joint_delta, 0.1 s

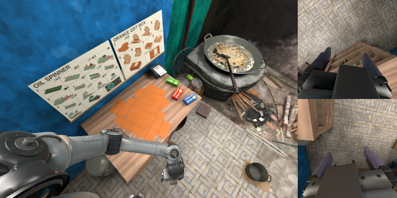R joints 0 20 -86 101 18 -87 50, 96 -8 954, 3 -10 -99, 32 -94 11, 94. L joints 23 6 -61 73 -69 -53 -6, 289 -50 954, -13 -16 -98, -75 66 0, 94. Torso joints 732. Base. Head 44 60. Camera 209 46 1849, 37 35 -86, 69 -72 0

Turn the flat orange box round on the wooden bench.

R500500501500500500500500 L500500500500501500499500 B501499503
